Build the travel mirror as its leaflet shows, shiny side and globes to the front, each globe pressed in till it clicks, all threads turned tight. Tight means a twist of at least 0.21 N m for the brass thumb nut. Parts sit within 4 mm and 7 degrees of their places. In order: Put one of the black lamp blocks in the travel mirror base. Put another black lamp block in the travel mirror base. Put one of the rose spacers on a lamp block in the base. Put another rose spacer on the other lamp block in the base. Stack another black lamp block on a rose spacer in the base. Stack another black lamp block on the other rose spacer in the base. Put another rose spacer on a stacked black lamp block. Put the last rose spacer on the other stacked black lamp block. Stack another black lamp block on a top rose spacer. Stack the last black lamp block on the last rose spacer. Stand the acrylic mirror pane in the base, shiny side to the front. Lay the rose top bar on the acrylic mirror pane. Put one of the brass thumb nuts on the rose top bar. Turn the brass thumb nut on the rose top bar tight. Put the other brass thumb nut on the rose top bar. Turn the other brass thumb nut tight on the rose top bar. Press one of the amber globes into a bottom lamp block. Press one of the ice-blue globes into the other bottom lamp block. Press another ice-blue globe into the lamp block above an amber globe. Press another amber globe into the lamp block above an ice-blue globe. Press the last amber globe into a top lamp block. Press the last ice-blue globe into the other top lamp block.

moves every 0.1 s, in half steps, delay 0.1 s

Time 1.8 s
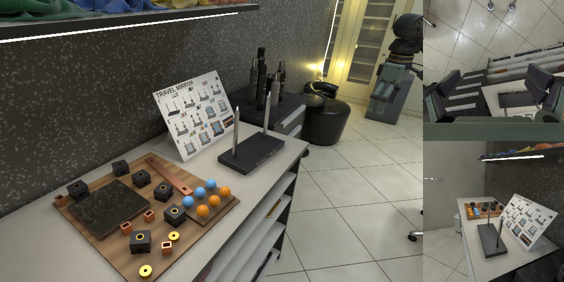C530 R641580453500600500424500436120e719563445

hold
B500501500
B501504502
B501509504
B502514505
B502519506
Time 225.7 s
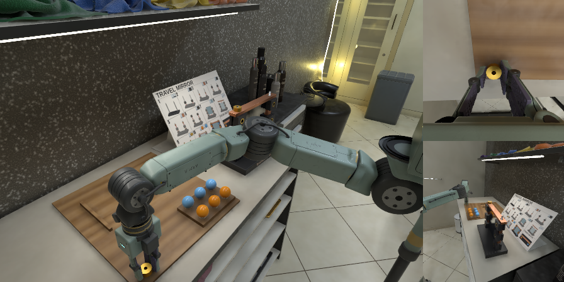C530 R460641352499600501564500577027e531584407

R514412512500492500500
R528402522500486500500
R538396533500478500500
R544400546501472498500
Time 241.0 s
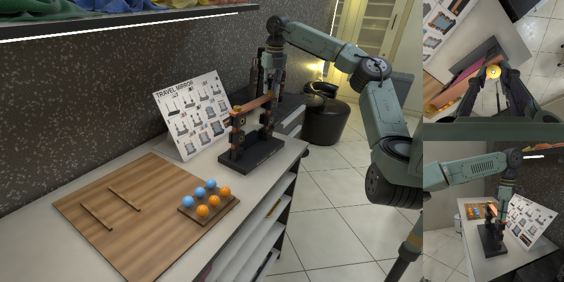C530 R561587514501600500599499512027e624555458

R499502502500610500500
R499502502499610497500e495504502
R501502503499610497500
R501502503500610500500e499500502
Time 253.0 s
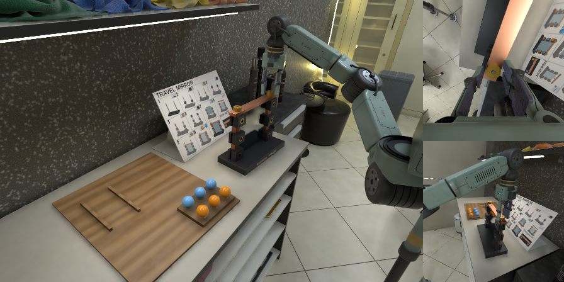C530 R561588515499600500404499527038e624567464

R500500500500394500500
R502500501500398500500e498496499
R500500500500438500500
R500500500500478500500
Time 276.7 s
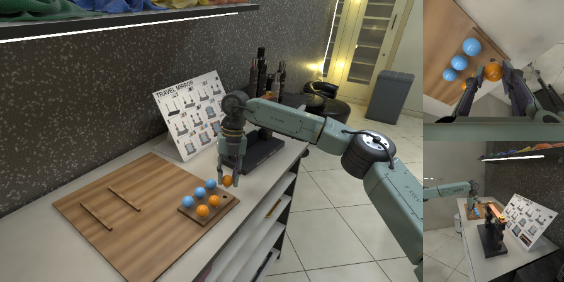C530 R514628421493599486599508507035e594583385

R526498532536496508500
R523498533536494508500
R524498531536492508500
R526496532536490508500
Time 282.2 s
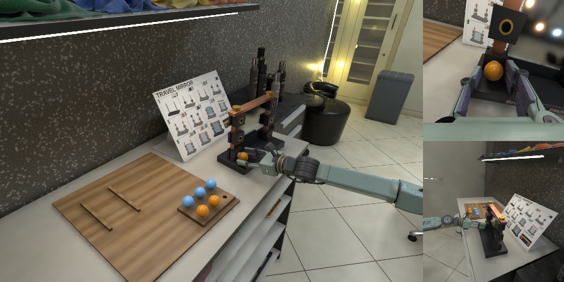C530 R535638464429525566561477575048e651616370

R511482453507500477500
R489486459509500467500
R473488465509500463500
R466490471509498463500
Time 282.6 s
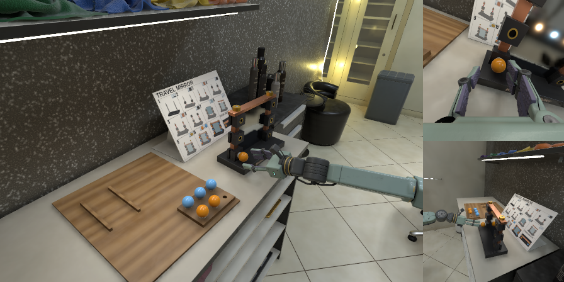C530 R538634454434533567557464574054e656608368

R468492472508496464500e461414523
R468492472506494464500e456404519
R466492471506494464500e448404516
R466490471506492464500e442408511
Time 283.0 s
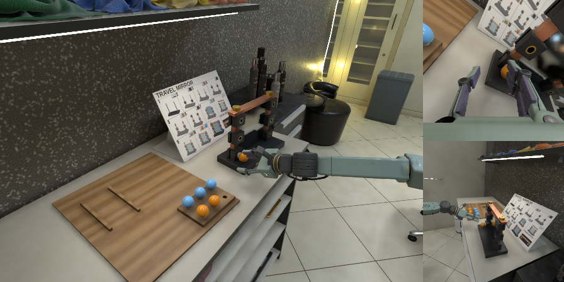C530 R531632448443546568542445572054e648590372

R468490472504490463500e447430509
R470490473504490463500e452460511
R470492473502488464500e457484515
R466492471501486466500e461498517
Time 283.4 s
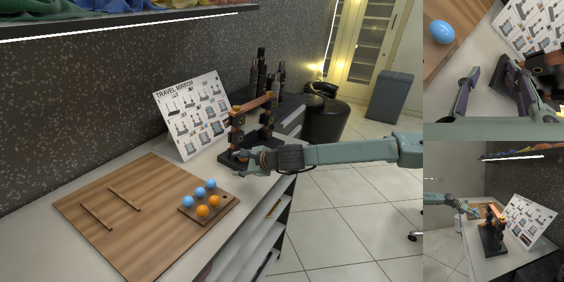C530 R524630442453557567521433572054e637575375

R468490472501484466500e458506518
R468492472499482465500e456502517
R468492472498482467500e452488513
R468492472498480469500e452494513
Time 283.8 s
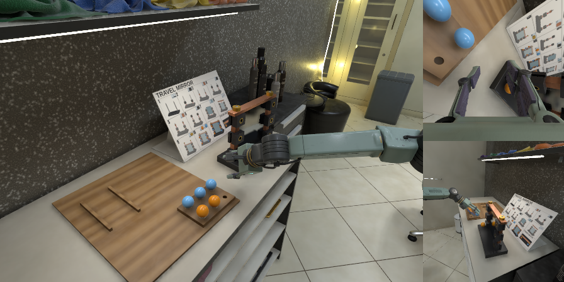C530 R517628435461568562494431572054e628575378

R470492473498480469500e452498511
R470492473497478471500e449490508
R470490473497478471500e451496508
R472490474494476472500e452510511
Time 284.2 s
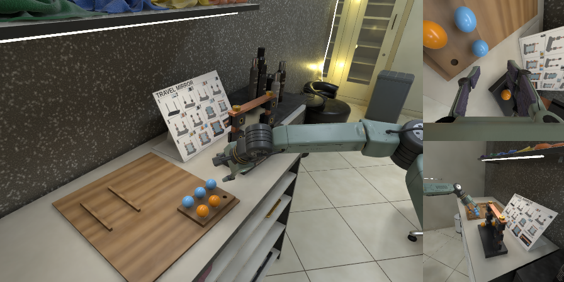C530 R510627429470578555467437571054e617573381

R471494475493474474500e451506508
R471492475493474474500e452492502
R472490474493474474500
R472492474493474475500
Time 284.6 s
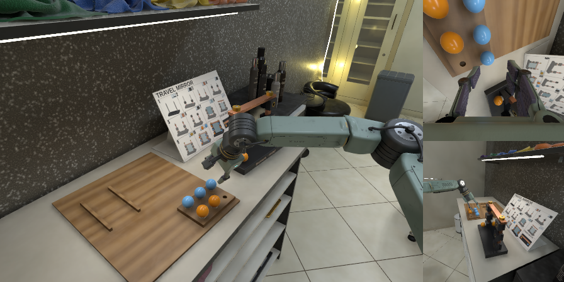C530 R503625424477586546442450564054e607573382

R471494475492472477500
R473494476491472479500
R473492476490470481500
R473492476490470481500
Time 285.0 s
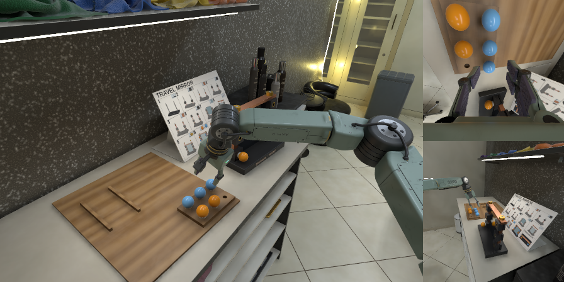C530 R497623418485592536422466552054e596572382

R473492476490470481500
R475492477490468483500
R475492477490468483500
R475492477489468485500
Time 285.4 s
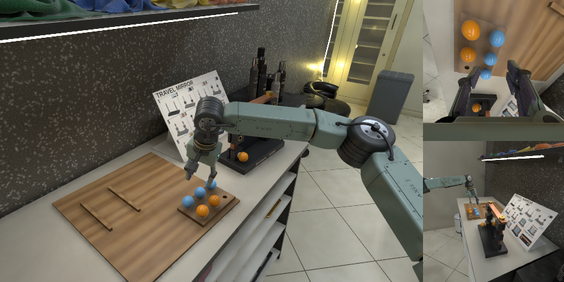C530 R492621413490596526408482534054e586572381

R475494477488468487500
R475494477488468487500
R476496479488468487500
R479510483490470487500
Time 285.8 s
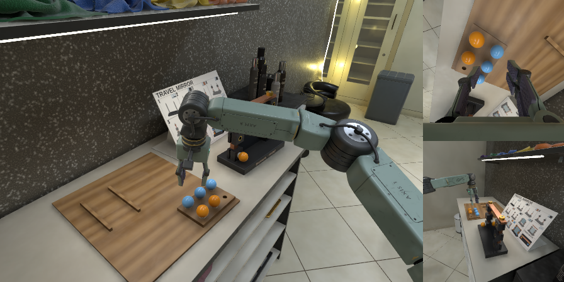C530 R486619408496599516401495511054e575573379

R482526486491474490500e467510491
R490534492493486495500e484510498
R496534498499494497500
R499522502
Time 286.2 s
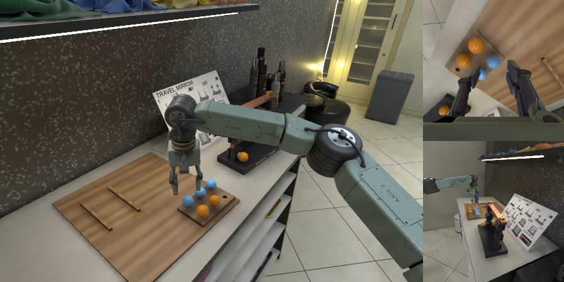C530 R482624404502600508400502493054e568575377

R499508502
hold
R500500500
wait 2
R501516503
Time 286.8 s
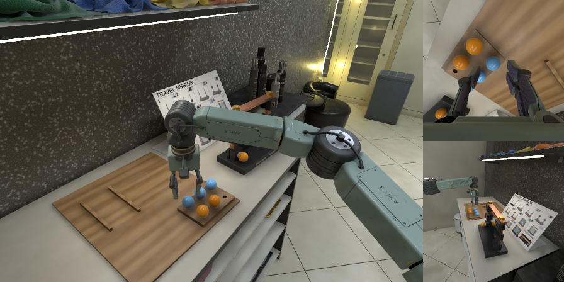C530 R482627405502600509400502492054e568577377

R502532505499500502500
R502542505
R500542504
R501534503
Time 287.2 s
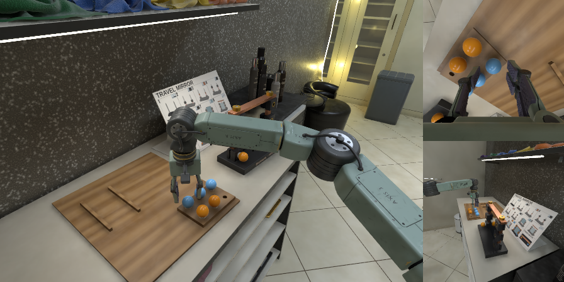C530 R482633406501600509400502492054e569579379

R501528503500500500471
R499516502
R500508500
R500502500
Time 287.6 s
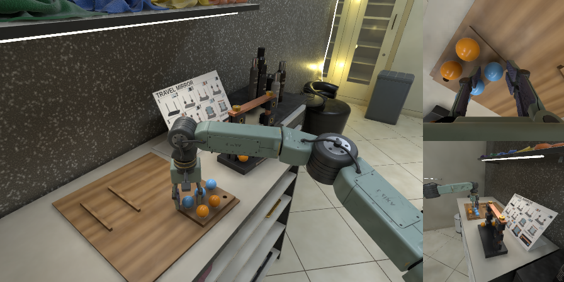C530 R483639406501600508400502492048e569582379

hold
hold
hold
hold
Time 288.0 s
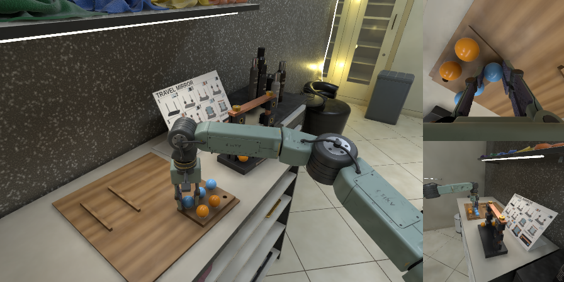C530 R483639406501600509400502492035e570583380

hold
R500478500
R502456501497500501500
R517440505492500503500
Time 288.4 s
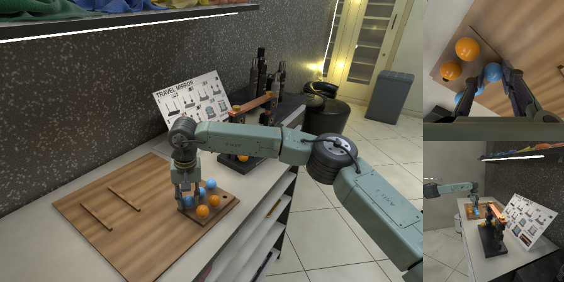C530 R483638406501600508400502492034e569582379

R533438514486502507500
R551448523478504513500
R564464528470504516500
R569476532469506518500
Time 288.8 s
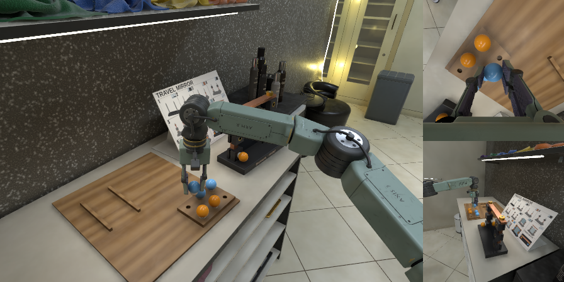C530 R489625409495600499400495494034e576578381

R566480533470506520500
R566482535470508520500
R563482536472510521500
R559486535474512522500
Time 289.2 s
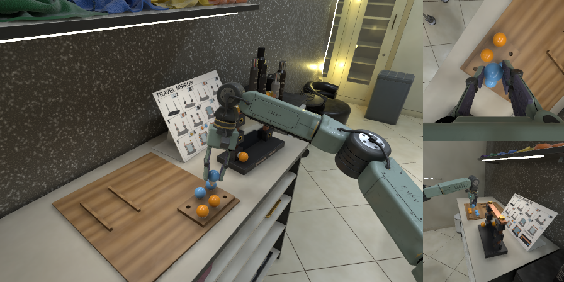C530 R504620416480595476402479502034e592583385

R559488537476514523500
R558490539476514523500
R556492538478516523500
R551494538479518524500
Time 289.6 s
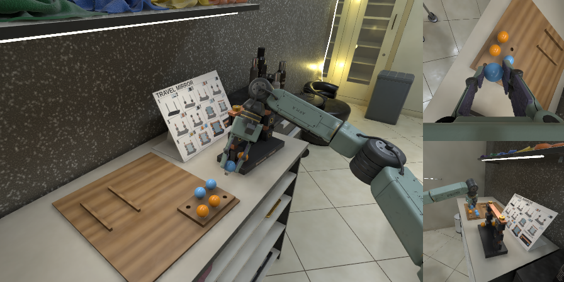C530 R517617424461584462408464517034e603590386

R553492539479520524500
R551496540482520523500
R550498542482522523500
R548500541482524523500
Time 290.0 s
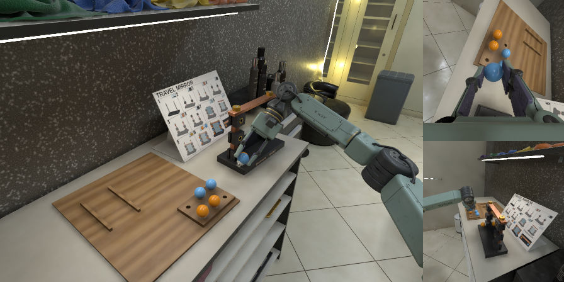C530 R529615433441569458419453535034e614597386

R544500540485524522500
R546502542487526523500
R543504543487526521500
R543506543487528521500
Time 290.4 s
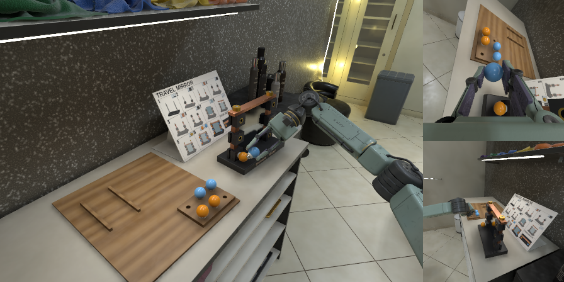C530 R539615442423552463437445555034e623605384

R539506542488528519500
R540510544488528519500e537532483
R540510544488530519500
R540512546489530517500
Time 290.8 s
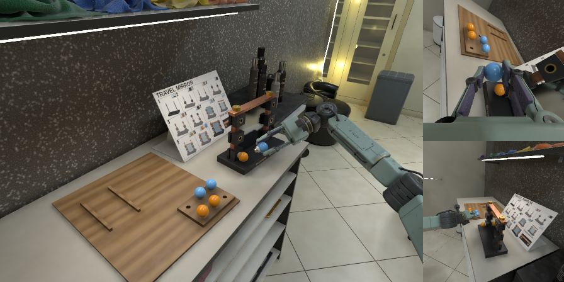C530 R548617451410537477459444571034e631613381

R538512545489530517500
R536514545490532515500
R536516545490532515500
R535518547490532513500
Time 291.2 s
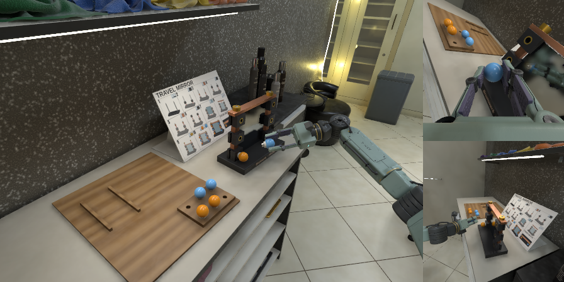C530 R557620462403524496484447583034e637621377

R534520548490534513500
R534520548490534513500
R534520548490534513500
R532522550489534511500
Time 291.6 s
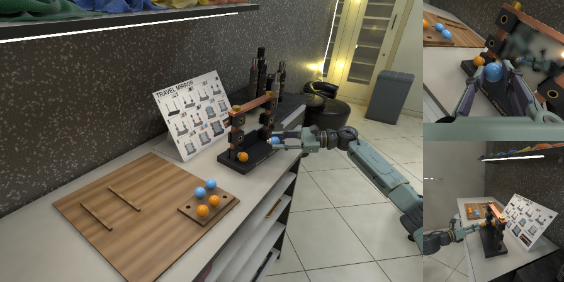C530 R564624472403514519510453588034e642629373

R532524548489534511500
R531526547489534511500
R529530551488534508500
R527530550488532508500e506510491
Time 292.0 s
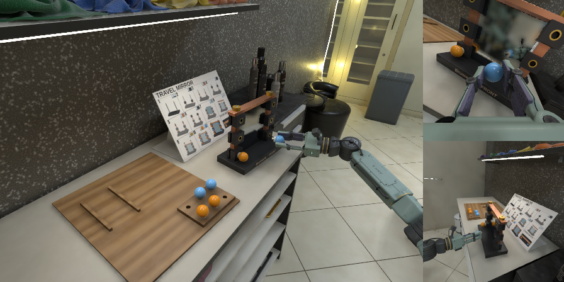C530 R572629483410508543537462585034e645635369

R527532552488534508500
R519532555489532506500
R506528554491526505500
R493520545494518504500
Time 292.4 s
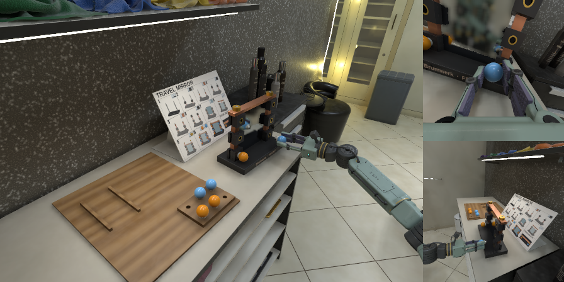C530 R577636494422508562558472577034e644637368

R484510530
R487502516498504499500
hold
R500500500500500500500
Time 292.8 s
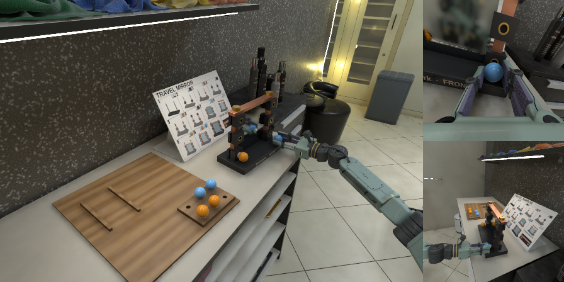C530 R575639501427509568565476572034e639636371

hold
hold
hold
R499498502
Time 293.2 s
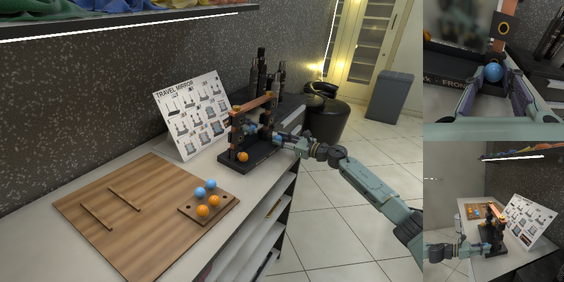C530 R575639501427509568565476572034e639636371

R495498507
R480498518
R465498527
R473500519500500500500
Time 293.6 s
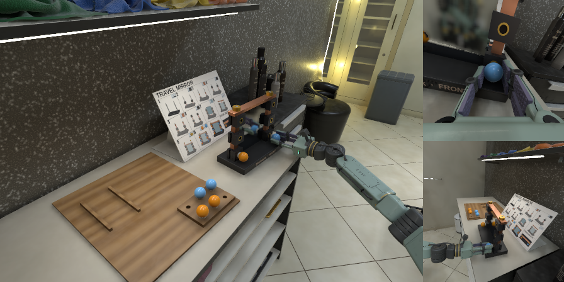C530 R572638504427509568565476572034e636635373

hold
hold
R492500503
hold
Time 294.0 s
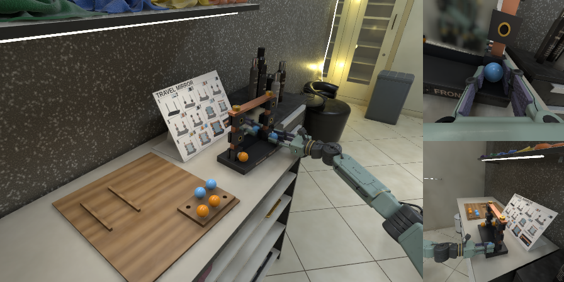C530 R571638505427509568564476573034e633634375

R492500503
R497500501
R502502496
hold
R502500496
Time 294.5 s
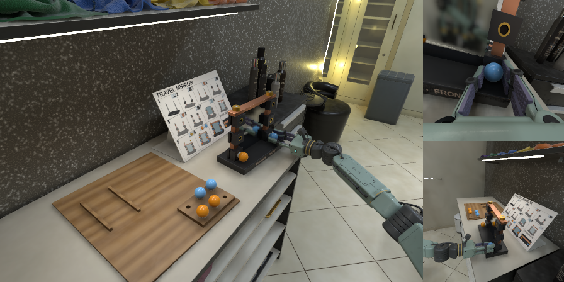C530 R571638505427509568564476573034e633634375

hold
hold
R502502496500500500513
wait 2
R503500499
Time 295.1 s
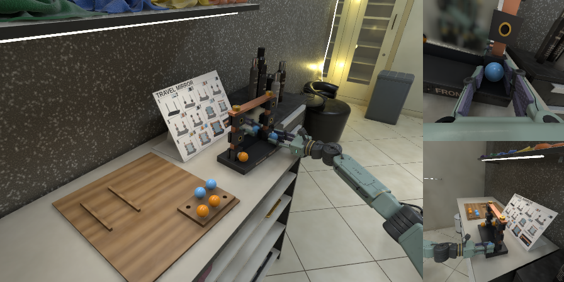C530 R571638505427509567564476573043e633634375

hold
hold
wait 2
R517498485
R533496466500498500506
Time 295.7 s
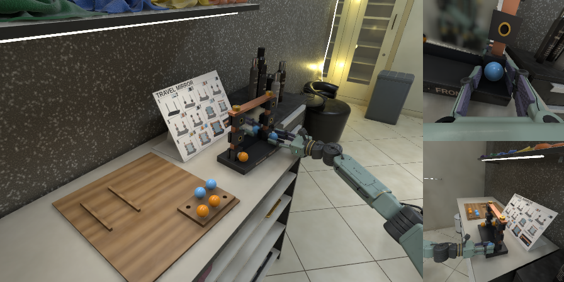C530 R571638504427509568564476573048e634634375

R532492448503490499500
R518490438505478498500
R500488442508468497500
R482490448509464495500
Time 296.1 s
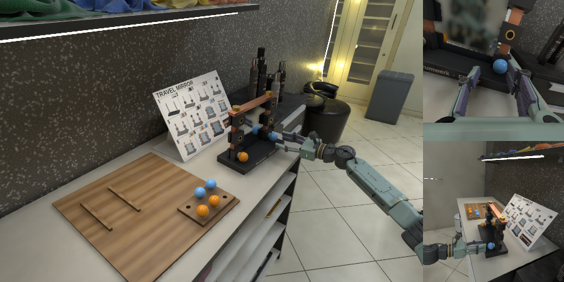C530 R577637493420508560556473578054e643638368

R474490453507462494500
R471490454506462491500
R469490453506462491500
R470490456505464489500
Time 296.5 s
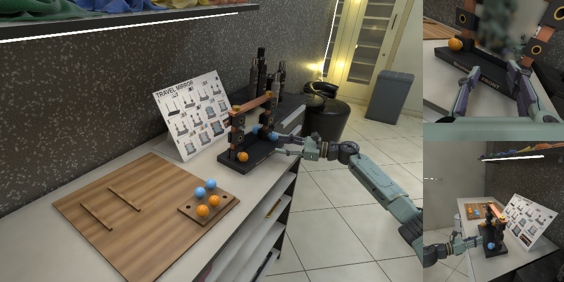C530 R571635482407510536531467589054e642635370

R468490457502464486500
R468490457500466485500
R466490456500466483500
R468492457501468481500
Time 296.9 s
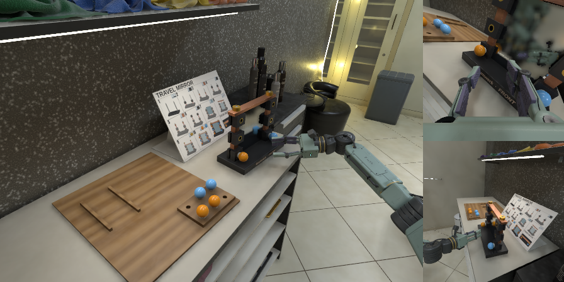C530 R564633473403520511503464593054e637628376

R467492459500470478500
R465492458499470476500
R462490456499472476500
R465494460500474474500
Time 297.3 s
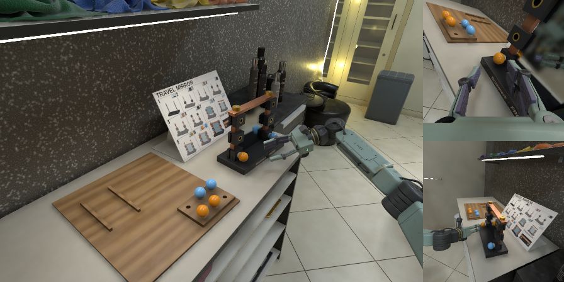C530 R557631463407536489476465591054e630618381

R462492461499476470500
R459492462499478470500
R459492462502480468500
R457490461503484467500e468450509
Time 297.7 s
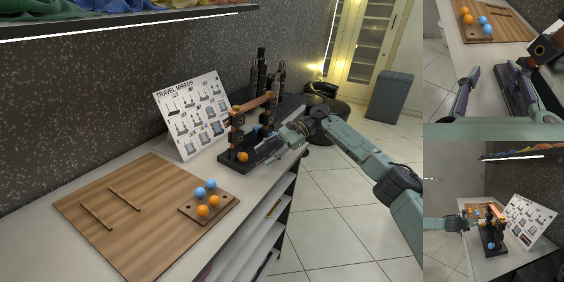C530 R548629455421555474454473585054e623609384

R459490464503486467500e470450505
R458492466503488467500
R453492466504492463500
R453490466506494464500
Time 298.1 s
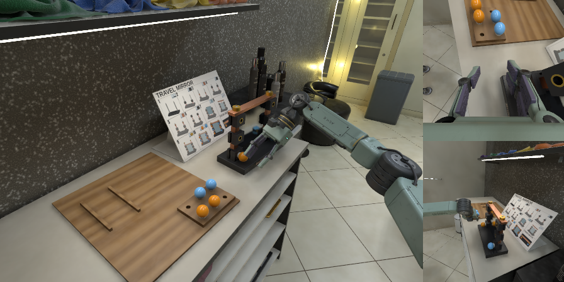C530 R539627447441574468440486579054e615598386

R454490469508496464500
R452492470508500464500
R452492470510502465500
R449490471512504464500
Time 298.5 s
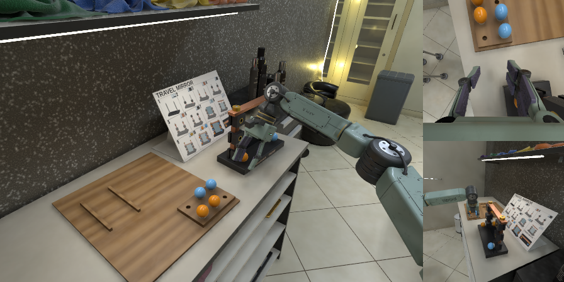C530 R528625440464589472437498578054e606589386

R450490473514506467500
R448490473515508467500
R450490475515512469500
R447490476516512470500
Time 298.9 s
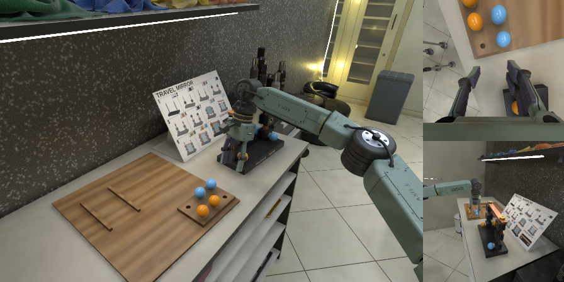C530 R517623434487598484442506581054e593580384

R447490476518514471500
R446490478518516473500
R445490480519518473500
R447496483521518476500
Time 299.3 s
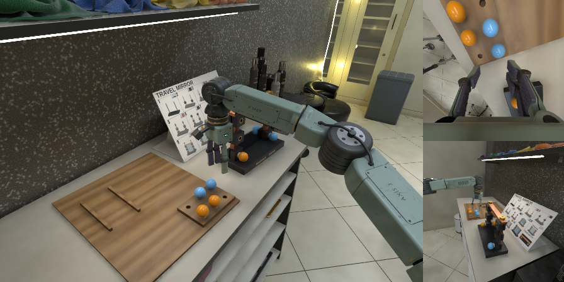C530 R505621429507600497453506588054e575575379

R454508486520516478500
R464522488516514481500
R483532495511508489500
R497534501504504495500
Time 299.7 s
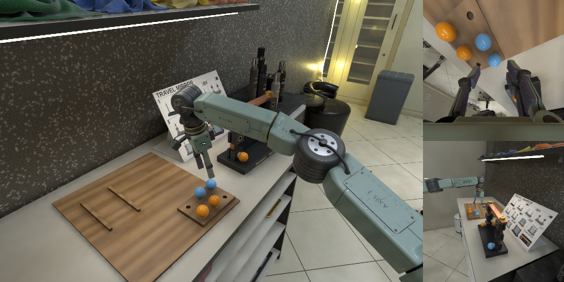C530 R496623426523597508464501593054e558576372

R505522504
hold
hold
R501500498
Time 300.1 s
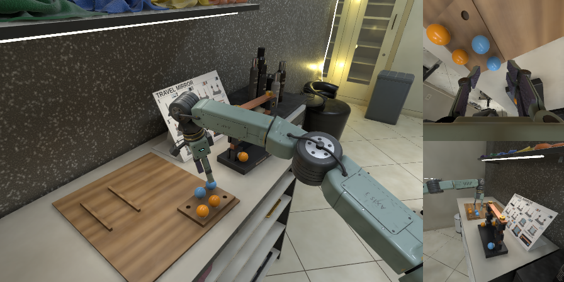C530 R497627426524597508465501594054e557578373

hold
hold
hold
R506516502502500501500
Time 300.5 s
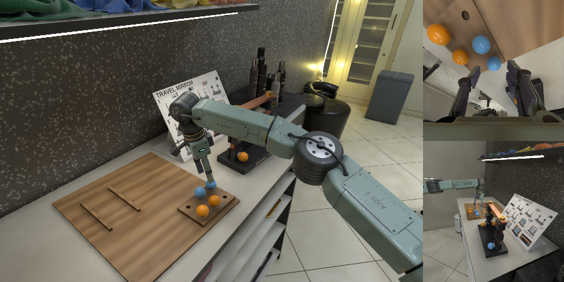C530 R497627426524597508465501594054e558578373

R509532504
R510540506
R510540506
R509536504
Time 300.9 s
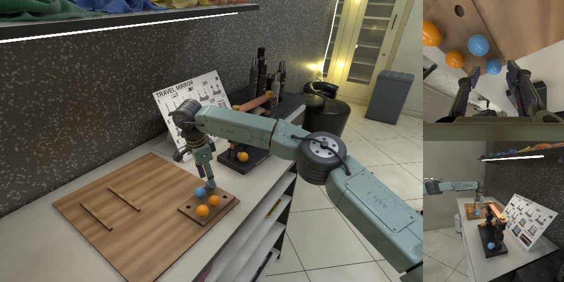C530 R499634427524597509465500594054e561579375

R507528503500498500471
R504516502
R502506501
R502502501
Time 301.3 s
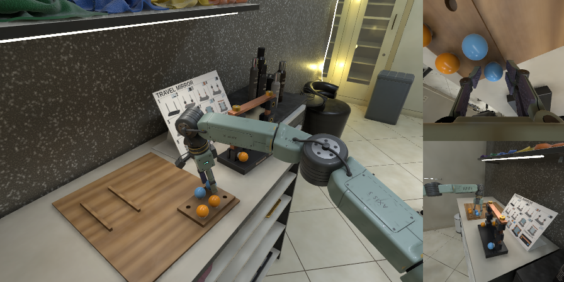C530 R500639428524597510464500593046e564582377

hold
hold
hold
hold
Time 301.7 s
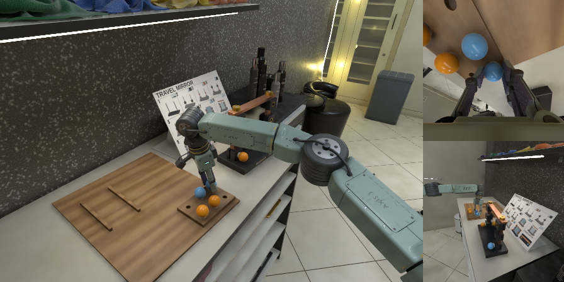C530 R500639428524597510464500593035e564582377

hold
R500480500
R500458500502502501500
R505444504507506505500
